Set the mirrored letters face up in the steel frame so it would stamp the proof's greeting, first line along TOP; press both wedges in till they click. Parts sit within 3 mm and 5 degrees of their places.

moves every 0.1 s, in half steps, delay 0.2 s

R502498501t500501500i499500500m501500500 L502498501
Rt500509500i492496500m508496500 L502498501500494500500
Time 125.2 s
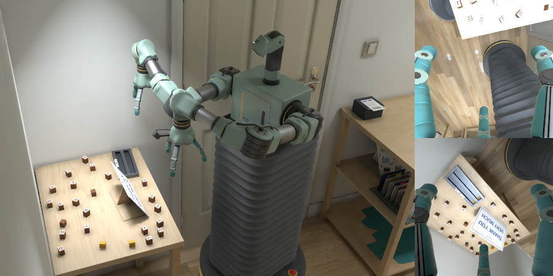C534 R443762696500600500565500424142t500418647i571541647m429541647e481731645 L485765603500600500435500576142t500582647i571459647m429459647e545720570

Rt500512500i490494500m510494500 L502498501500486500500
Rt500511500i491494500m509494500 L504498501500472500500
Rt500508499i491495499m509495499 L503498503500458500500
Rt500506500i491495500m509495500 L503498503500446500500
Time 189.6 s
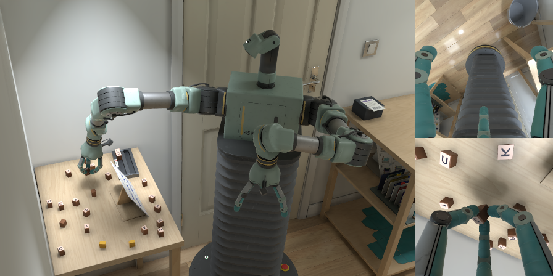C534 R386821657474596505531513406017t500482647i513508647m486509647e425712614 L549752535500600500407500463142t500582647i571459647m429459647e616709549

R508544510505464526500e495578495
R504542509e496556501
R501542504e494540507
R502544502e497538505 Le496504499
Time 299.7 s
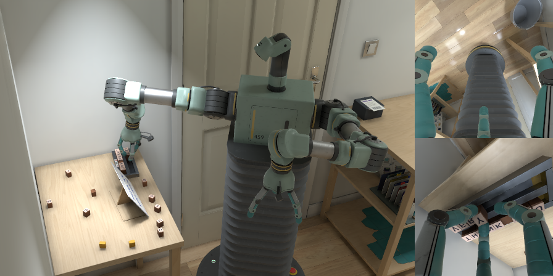C534 R422830698486599497433489427026t500481646i523513647m484509646e424723650 L559752529500600500407500462142t500582647i571459647m429459647e626709543

R494502501506500481500
R493502503506500481500
R495502503505500485500
R497502503504500491500
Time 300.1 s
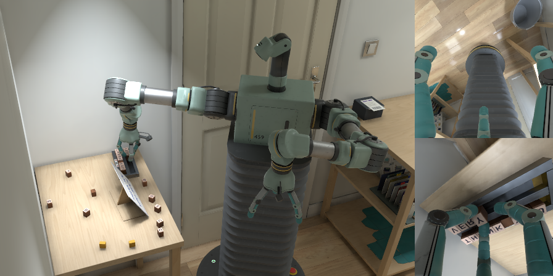C534 R421831697494600500432496426027t500481646i523513647m484510646e424722649 L559752528500600500407500462142t500582647i571459647m429459647e626709543

hold
R502498502
hold
hold
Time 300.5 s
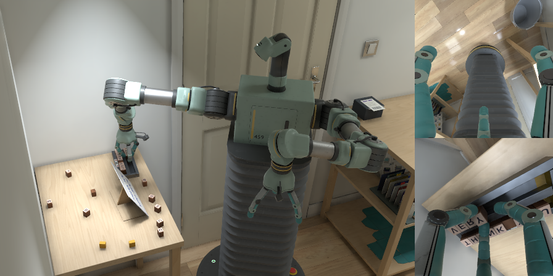C534 R421832698501600503432503426027t500481646i523513647m484510646e424722649 L559752529500600500407500462142t500582647i571459647m429459647e626709543

Rt500491500m494503500
Rt500486500m491505500
Rt500484499m490506499
Rt500496500m493505500
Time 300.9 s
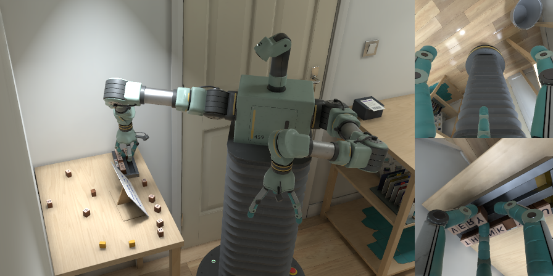C534 R421832698501600503432503426028t500479646i523513647m483510646e424722649 L559752528500600500407500462142t500582647i571459647m429459647e626709543

Rt500505500m495504502
Rt500508501m498503504
Rt500506500m504500503
Rm507499502
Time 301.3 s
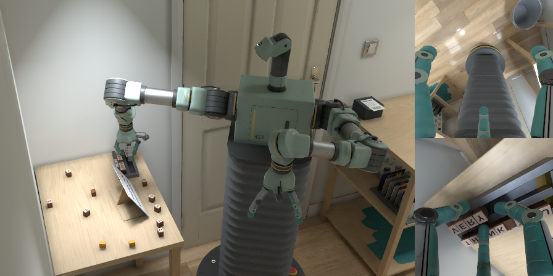C534 R421832698501600503432503426039t500469646i523513647m478513644e424722649 L559752529500600500407500462142t500582647i571459647m429459647e626709543

Rm508499502
Rm506500501
Rm502501499
Rm496502497
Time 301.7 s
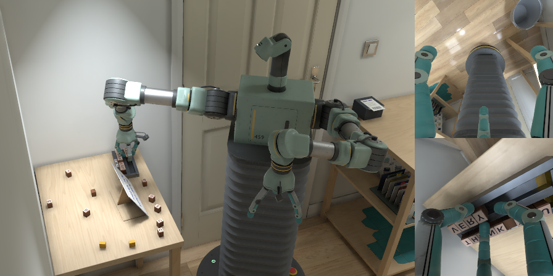C534 R421832698501600503432503426031t500475646i523513647m484511647e424722649 L559752529500600500407500462142t500582647i571459647m429459647e626709543

Rm490503498
R504494501m490502498
R502478500m492501500
R500462500500498500500m494501502
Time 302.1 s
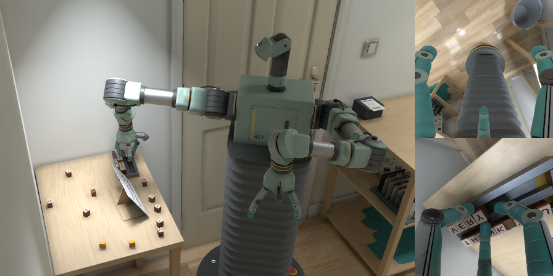C534 R421832698501600503432503426032t500475646i523513647m483512645e424722649 L559752528500600500407500462142t500582647i571459647m429459647e626709543

R491460496500482500500m500499502
R480468487500460500500m504499502
R461484475498428500500t500499501e504474491
R447492463498400500500m504499500e504476491
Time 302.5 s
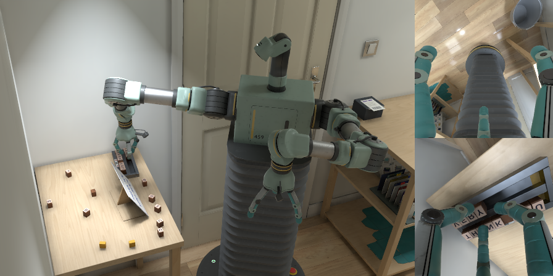C534 R420827698501600503434503425037t500475646i523513647m475513646e424720646 L559752529500600500407500462142t500582647i571459647m429459647e626709543

R439498454498382500500
R441496450498376500500
R446496447498376500500
R453496446498376500500
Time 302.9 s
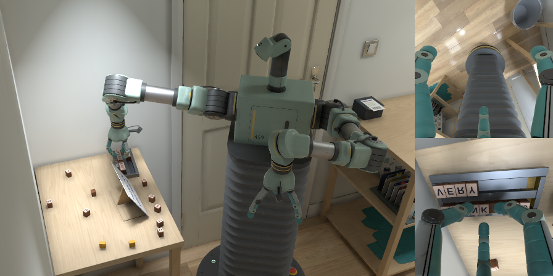C534 R412826692500600502482502402035t500474647i523513647m480512647e425716644 L559752529500600500407500462142t500582647i571459647m429459647e626710543

R457498443500376502500
R460496442500376502500
R464496441500376500500
R469496438498376500500
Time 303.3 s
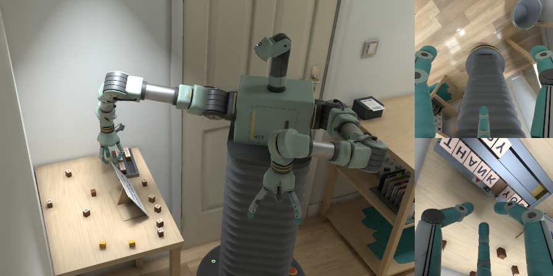C534 R402825682499600501556501417034t500474647i523513647m480512646e426712643 L559752528500600500407500462142t500582647i571459647m429459647e626709543

R476498435498376500500
R480498432500376500500
R485496431500376500500
R489496430500376500500
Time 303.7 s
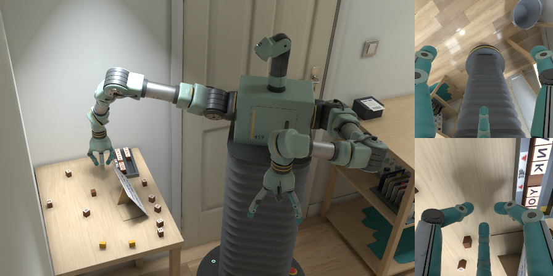C534 R396825670499600500598501479034t500474647i523513647m480512646e426709643 L559752528500600500407500462142t500582647i571459647m429459647e626709543

R494496427500378500500
R499496424500378500500
R503496423500376500500
R507498424500380500500
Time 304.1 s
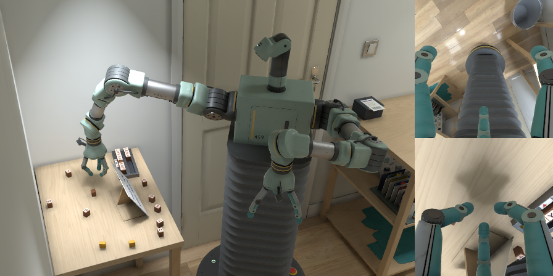C534 R393826657500600500585500553034t500474647i523513647m480512646e427706642 L559752528500600500407500462142t500582647i571459647m429459647e626709543

R510510437500402500500
R509520453500428500500
R508518475500460500500
R504508491
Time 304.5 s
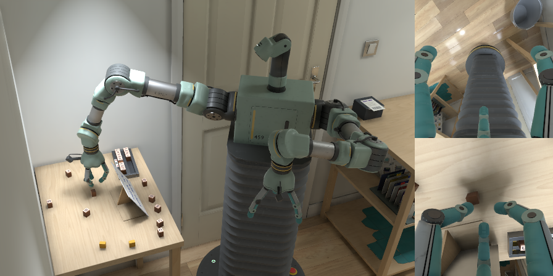C534 R394826644500600500528500596034t500474647i523513647m480512646e428705640 L559752528500600500407500462142t500582647i571459647m429459647e626709543

hold
hold
hold
R503504503m497502500
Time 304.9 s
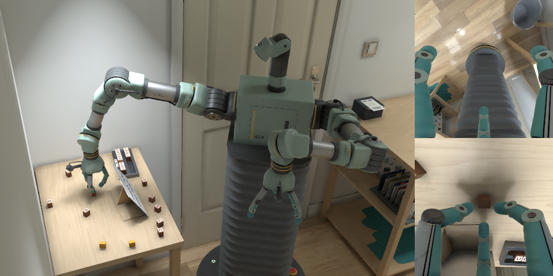C534 R394829640500600500510500599034t500474647i523513647m480512646e427707639 L559752528500600500407500462142t500582647i571459647m429459647e626709543

R503512503
R503522505
R503526503
R503524503
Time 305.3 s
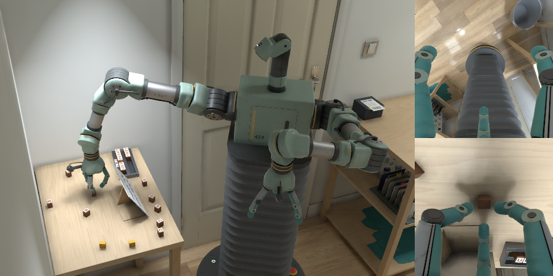C534 R395830640500600500511500599036t500474647i523513647m478513646e427708639 L559752528500600500407500462142t500582647i571459647m429459647e626709543

R503518503
R502508502
hold
hold
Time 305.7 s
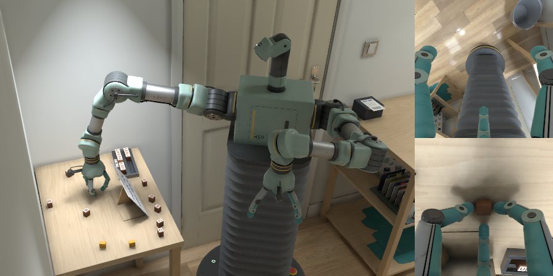C534 R395835641500600500511500599037t500474647i523513647m477513646e426712640 L559752529500600500407500462142t500582647i571459647m429459647e626709543

hold
Rt500507500i494497500
hold
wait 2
Rt500502499i497498500
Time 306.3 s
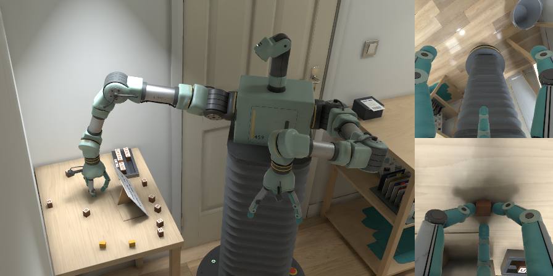C534 R395835641500600500511500599031t500479647i519511647m477513646e426713640 L559752528500600500407500462142t500582647i571459647m429459647e626709543

Rt500503499i495496499
Rt500504499i494495499
Rt500505499i494495498
Rt500505498i494494497
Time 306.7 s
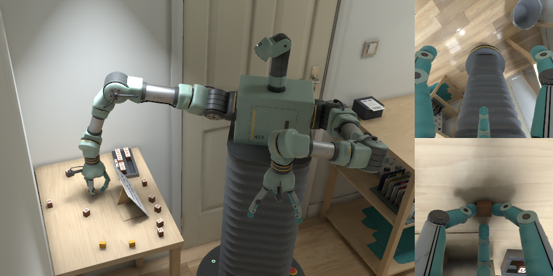C534 R395835641500600500511500599028t500480647i517511647m477513646e426713640 L559752528500600500407500462142t500582647i571459647m429459647e626709543

Rt500506497
hold
hold
R503476503
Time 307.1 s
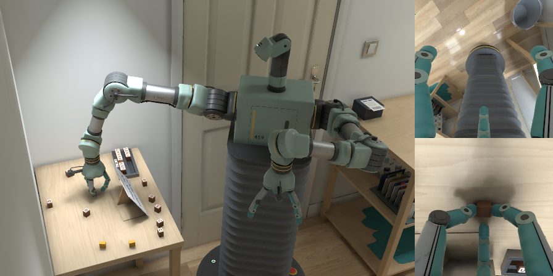C534 R395835641500600500511500599027t500481647i516510647m477513646e426713640 L559752528500600500407500462142t500582647i571459647m429459647e626709543

R503454505498502500500
R495434523498516500500
R491430551496534499500
R494450593494564499500e505474534
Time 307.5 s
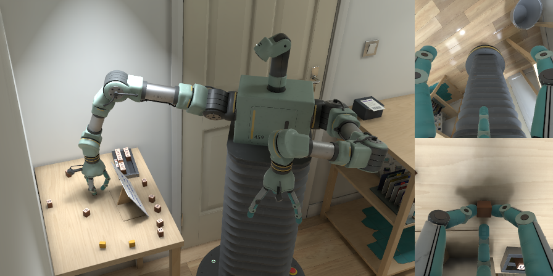C534 R395832641500600500511500599027t500481646i516511647m477513646e426710640 L558752528500600500407500462142t500582647i571459647m429459647e626709543

R503474624492588498500e500496539
R524494641492602498500e495512530
R541498638491608502500e494518517
R566496627491608504500e495518503
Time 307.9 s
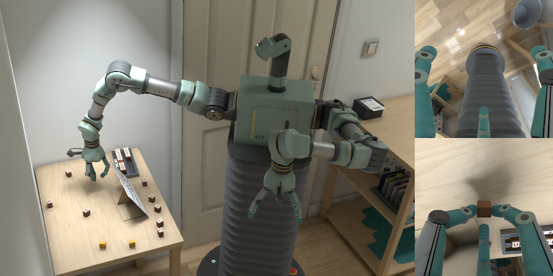C534 R394823654500600497543503590027t500481646i516511647m477513646e428704646 L559752528500600501407500462142t500582647i571459647m429459647e626709543

R584496619492608506500e493526494
R603496607494608507500e493530496
R614498597494606507500e491536504
R604504575496588507500e492536510
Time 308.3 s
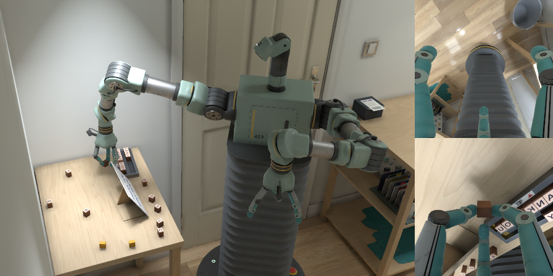C534 R403824677496600492589507545027t500481646i516511647m477513646e427707648 L558752529500600500407500462142t500582647i571459647m429459647e626710543

R585512552497564505500
R550512525499536504500
R524506512
hold
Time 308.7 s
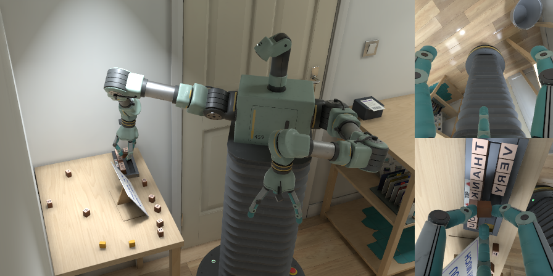C534 R421824691487599494599512490027t500481646i516511647m477513646e425713649 L559752529500600500407500462142t500582647i571459647m429459647e626709543

hold
hold
R500512502503498497500
R497526503505498495500
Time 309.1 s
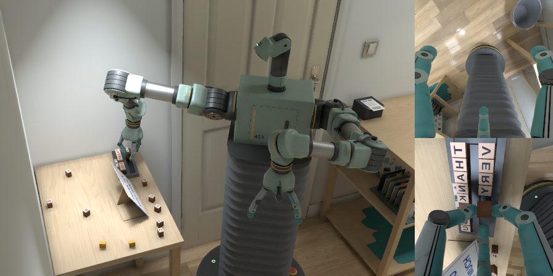C534 R424826692486599495598513483027t500481646i516511647m477513646e425714650 L559752528500600500407500462142t500582647i571459647m429459647e626709543

R497530503
R499522504
R503512505
hold
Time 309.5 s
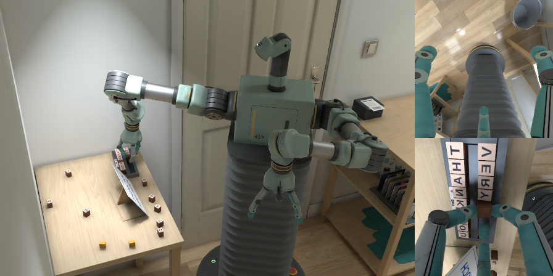C534 R423830693488599497598511484027t500481646i516511647m477513646e425716651 L559752529500600500407500462142t500582647i571459647m429459647e626709543

R504500501500500498500
R502500500504500493500
R498502500505500487500
R496502501506500481500
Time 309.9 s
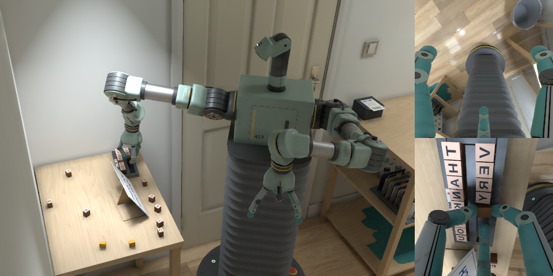C534 R423831693489599498598510484027t500481646i516511647m477513646e425718652 L559752529500600500407500462142t500582647i571459647m429459647e626709543

R493502503506500481500
R495502505506500483500
hold
hold
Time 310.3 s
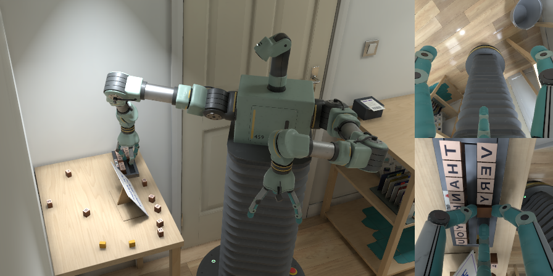C534 R422832693500600501599500484027t500481646i516511647m477513646e425717651 L559752528500600500407500462142t500582647i571459647m429459647e626709543

hold
hold
Rt500497500i508505500
Rt500495500i510506500
Rt500494500i510506499
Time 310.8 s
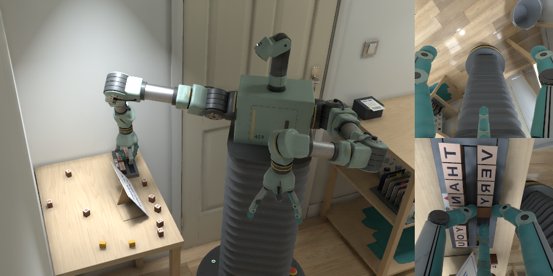C534 R422832693503600503599497484027t500481646i516511647m477513646e425717650 L559752529500600500407500462142t500582647i571459647m429459647e626709543

Rt500495500i504503500
Ri498499500
Rt500499501i496497501
Rt500501502
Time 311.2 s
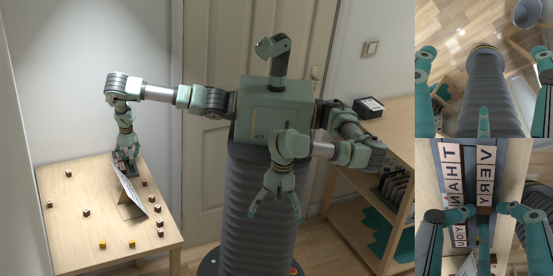C534 R422832693503600503599497484036t500478645i525516647m477513646e425717650 L559752528500600500407500462142t500582647i571459647m429459647e626709543

Rt500504502
Rt500504502i498499500
R502498500i499500500
hold
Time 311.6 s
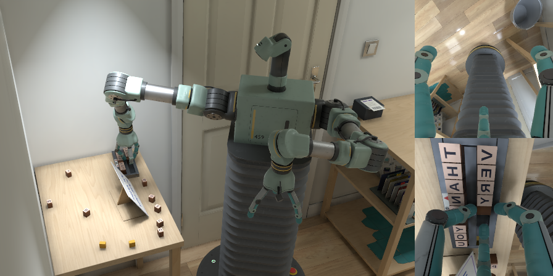C534 R422832693503600503599498484032t500480647i521514648m477513646e425717650 L559752529500600500407500462142t500582647i571459647m429459647e626709543

Rt500499498
Rt500497497
Rt500494496
Rt500497499
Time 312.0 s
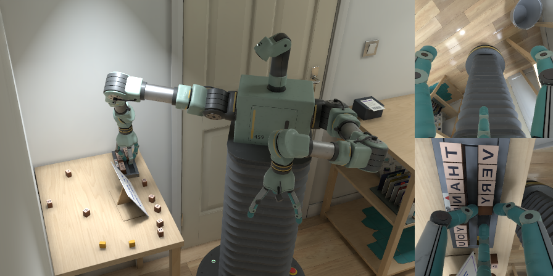C534 R422832693503600503599498484030t500481647i520514648m477513646e425717650 L559752528500600500407500462142t500582647i571459647m429459647e626709543

Rt500499501
Rt500501503
R502488502t500503504
R502468502t500503504
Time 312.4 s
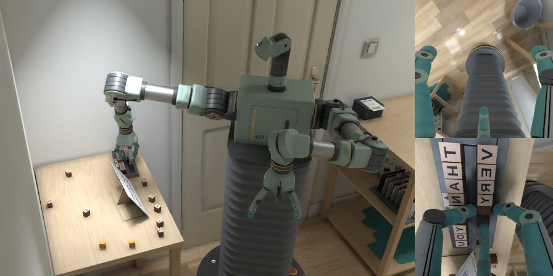C534 R422832693503600503599497484032t500479645i520514648m477513646e425717650 L559752529500600500407500462142t500582647i571459647m429459647e626709543

R494458492t500502502
R479460477498504502500t500499499i501500500
R454474449493510503500t500498498i502500499
R428486420491516504500
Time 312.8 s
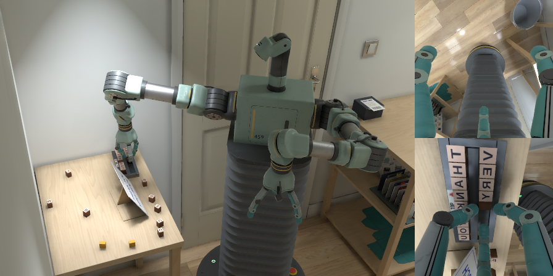C534 R421828692503600503599498484030t500482649i520514648m477513646e425715648 L559752529500600500407500462142t500582647i571459647m429459647e626709543

R406494399488518506500
R396496389488518506500
R394496386488520508500
R396496387488520508500
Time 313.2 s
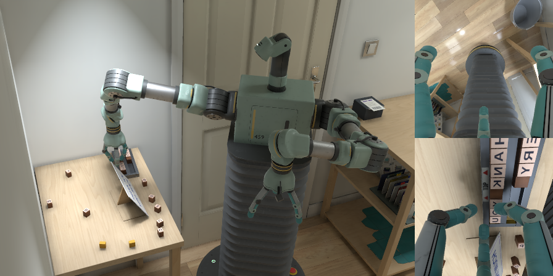C534 R408826678500600497597499476032t500480647i522514647m477513646e426711643 L559752528500600500407500462142t500582647i571459647m429459647e626709543

R398496387488522510500
R398496387488520510500
R396496387488522510500
R396496387488520510500
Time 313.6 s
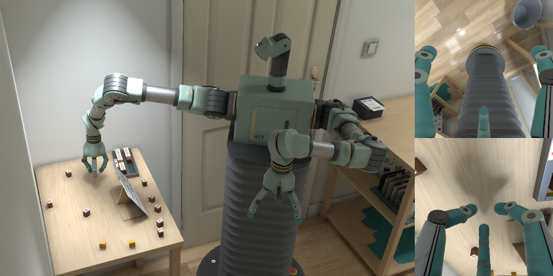C534 R389826657495599490593501464032t500480647i522514647m477513646e426712636 L559752528500600500407500462142t500582647i571459647m429459647e626709543

R394496386490522510500
R390496385490520510500
R402500398490518510500
R426508428492514508500
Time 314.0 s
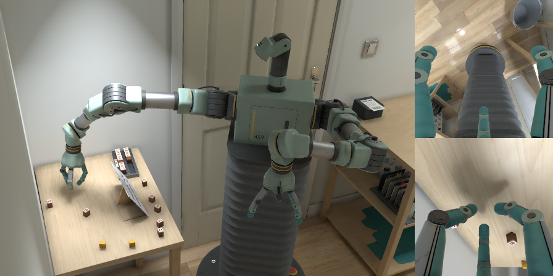C534 R369826636488598485588503452032t500480647i522514647m477513646e426719630 L559752528500600500407500462142t500582647i571459647m429459647e626709543

R449514454494510507500
R467514472
hold
hold
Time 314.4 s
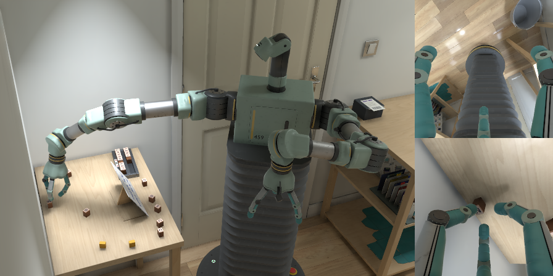C534 R355828623483597482584505445032t500480647i522514647m477513646e426732627 L559752528500600500407500462142t500582647i571459647m429459647e626709543

hold
hold
hold
hold
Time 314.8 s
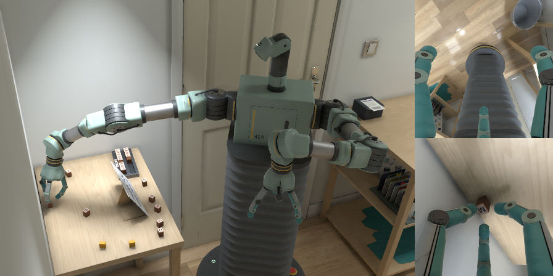C534 R354829622482597482583505445032t500480647i522514647m477513646e426737627 L559752528500600500407500462142t500582647i571459647m429459647e626709543

hold
Re501510494
R505494503
hold
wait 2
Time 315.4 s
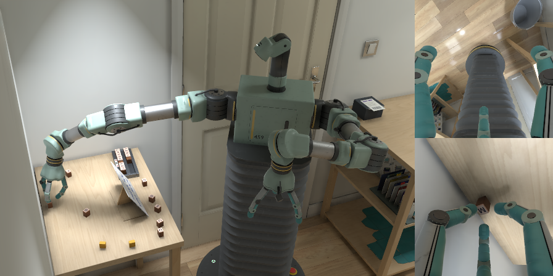C534 R354829622482597482583505445032t500480647i522514647m477513646e426737627 L559752528500600500407500462142t500582647i571459647m429459647e626709543

R506504499498504500500t500494499
R507512497498506500500
R507520497t500495500
R504524499500504500500
R504522501
